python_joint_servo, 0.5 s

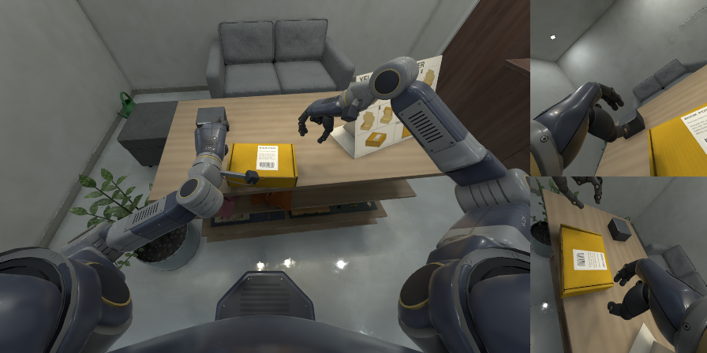R joints 48 79 -66 93 86 -75 -10, 527 -147 180, 3 3 -100, 63 78 4, 41, tips 15 19 124, 24 75 126, 6 75 125, -10 40 66, -22 39 59. L joints 50 47 -94 129 153 78 -114, 505 121 188, 74 3 -67, -67 -3 -74, 36, tips 15 -21 124, 24 -72 125, 6 -72 125, -10 -40 66, -22 -39 59. Torso joints 501. Base. Head 0 54. Camera 106 -1 552, 58 0 -82, 0 -100 0
right.servo_j([0.837, 1.382, -1.151, 1.615, 1.505, -1.313, -0.183])
right.gripper.move(0.041)
right.move_thumb(0.015, 0.019, 0.124)
right.move_index(0.024, 0.075, 0.126)
right.move_middle(0.006, 0.075, 0.125)
right.move_ring(-0.010, 0.040, 0.066)
right.move_little(-0.022, 0.039, 0.059)
left.servo_j([0.871, 0.825, -1.648, 2.245, 2.669, 1.369, -1.995])
left.gripper.move(0.036)
left.move_thumb(0.015, -0.021, 0.124)
left.move_index(0.024, -0.072, 0.125)
left.move_middle(0.006, -0.072, 0.125)
left.move_ring(-0.010, -0.040, 0.066)
left.move_little(-0.022, -0.039, 0.059)
torso.move(0.501)
base.move(0.000, 0.000, 0.000)
head.move(0.000, 0.951)

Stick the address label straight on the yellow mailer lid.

right.servo_j([0.836, 1.383, -1.151, 1.609, 1.509, -1.319, -0.188])
right.gripper.move(0.042)
right.move_thumb(0.014, 0.019, 0.125)
right.move_middle(0.006, 0.075, 0.126)
right.move_little(-0.021, 0.039, 0.059)
left.servo_j([0.909, 0.831, -1.635, 2.272, 2.679, 1.390, -2.012])
left.gripper.move(0.037)
left.move_index(0.024, -0.073, 0.125)
left.move_middle(0.006, -0.073, 0.125)
